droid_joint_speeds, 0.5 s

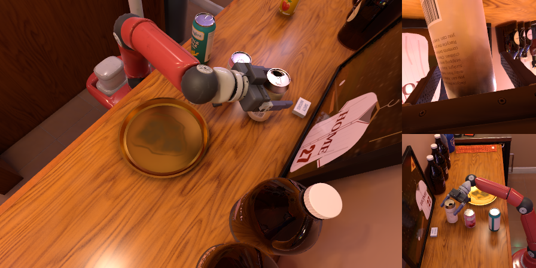R joints 44 16 28 65 61 76 -73, 609 -22 1009, 57 76 -31, -80 60 0, 96. Torso joints 181. Camera 626 -452 1434, -19 42 -88, 82 57 9

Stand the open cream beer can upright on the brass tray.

[0.00, 0.00, 0.00, 0.00, 0.00, 0.00, 0.00, 0.22, 0.000]
